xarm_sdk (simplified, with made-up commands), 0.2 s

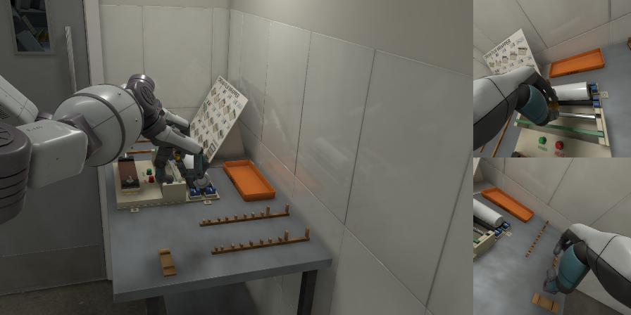R 692 -156 978, -1 0 -100, 100 2 -1, 23, tips 24 28 133, 25 89 135, 9 54 93. L 725 154 930, 1 0 -100, -87 -50 -1, 15, tips 22 -39 153, 34 -76 154, 9 -74 154. Base. Camera 523 -1140 1476, 28 88 -39, 96 -28 5
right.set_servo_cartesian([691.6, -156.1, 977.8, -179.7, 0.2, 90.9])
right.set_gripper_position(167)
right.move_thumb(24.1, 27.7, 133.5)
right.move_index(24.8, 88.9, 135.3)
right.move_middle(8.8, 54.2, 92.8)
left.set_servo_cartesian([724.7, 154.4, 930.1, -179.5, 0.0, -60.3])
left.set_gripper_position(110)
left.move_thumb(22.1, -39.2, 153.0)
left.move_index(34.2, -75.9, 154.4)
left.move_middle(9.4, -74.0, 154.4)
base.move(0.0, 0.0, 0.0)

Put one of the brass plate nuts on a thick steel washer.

right.set_servo_cartesian([691.3, -155.9, 977.7, -179.7, 0.2, 90.9])
right.set_gripper_position(170)
right.move_thumb(24.2, 28.0, 134.0)
right.move_index(24.5, 89.0, 135.3)
right.move_middle(8.8, 54.3, 92.4)
left.set_servo_cartesian([692.5, 142.3, 929.1, -180.1, -0.4, -69.3])
left.set_gripper_position(2)
left.move_thumb(23.3, -66.3, 143.0)
left.move_index(31.6, -62.5, 149.6)
left.move_middle(7.8, -60.4, 148.5)
